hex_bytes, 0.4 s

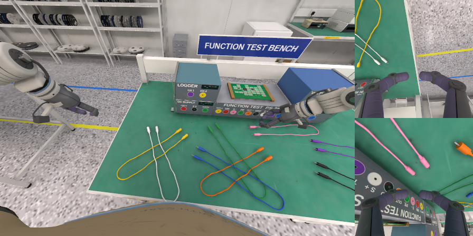R 407 457 366, -41 85 33, -63 0 -78, 20, tips 0 -19 130, 0 18 131. L -335 340 305, 6 96 29, -98 0 20, 19, tips 0 18 130, 0 -17 130. Base. Camera 1384, 0 77 64, 100 0 0

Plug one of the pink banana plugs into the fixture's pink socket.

947784ADB7BE7F5789D1C8008008008008008007F8801806800800800DA5800800800800800800800800800
